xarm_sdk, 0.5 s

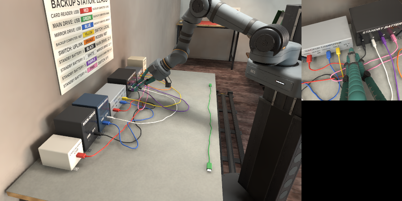R 543 -409 81, 59 -45 -67, -26 -89 38, 13. Base. Camera 900 618 552, -35 -82 -45, -92 39 1
arm.set_servo_cartesian([543.1, -408.6, 81.1, 150.4, -40.0, 4.0])
arm.set_gripper_position(86)
base.move(0.0, 0.0, 0.0)

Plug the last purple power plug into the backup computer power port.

arm.set_servo_cartesian([551.1, -406.0, 66.9, 150.4, -40.1, 4.1])
arm.set_gripper_position(3)
